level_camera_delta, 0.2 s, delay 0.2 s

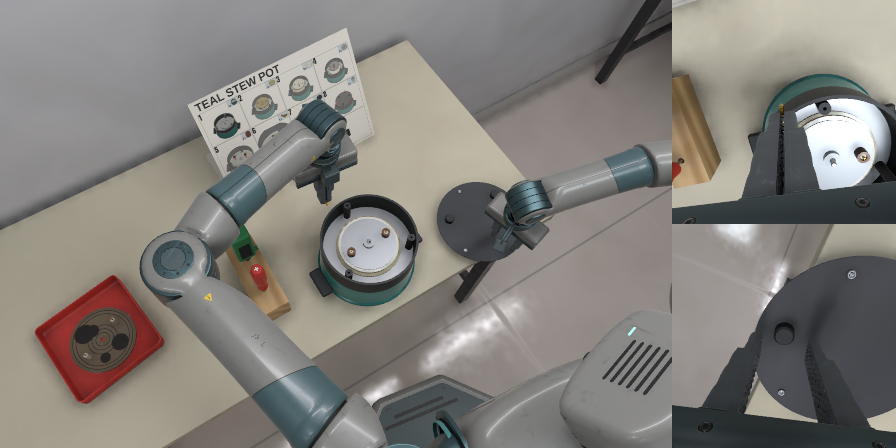R 403 1178 510, 12 98 12, -71 0 70, 45. L -27 1022 544, 0 100 0, 90 0 44, 2. Base. Camera 1227, 0 91 42, 100 0 0

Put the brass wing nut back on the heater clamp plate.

R500500500 L586509441499478499498 B500500500
